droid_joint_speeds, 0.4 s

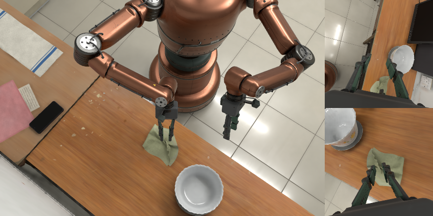R joints 101 75 -90 113 -112 66 77, 645 -247 828, 51 -9 -86, -16 -99 0, 24. L joints 92 36 -45 86 -119 102 106, 699 14 962, 45 -2 -89, 65 -68 35, 56. Torso joints 237. Camera 1066 -331 2257, -36 6 -93, 15 99 0

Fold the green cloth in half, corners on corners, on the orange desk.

[-0.20, -0.12, -0.05, -0.01, -0.26, -0.08, 0.18, 0.90, -0.04, -0.01, -0.02, 0.00, -0.02, -0.03, 0.00, 0.60, 0.021]
